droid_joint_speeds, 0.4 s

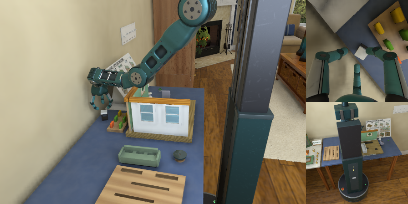R joints 17 36 54 -43 -62 -116, 589 -249 88, 6 -16 -98, -35 92 -18, 53, tips 0 -35 153, 30 17 153, -30 17 152. Torso joints 738. Base. Camera 87 760 631, 18 -88 -44, -98 -18 -5

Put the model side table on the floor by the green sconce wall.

[0.00, 0.08, -0.38, -0.11, 0.19, 0.24, 0.64, 0.000, 0.000, 0.000, 0.000, 0.000, 0.000, 0.000, 0.000, 0.000, 0.000, 0.000, 0.000, 0.000]
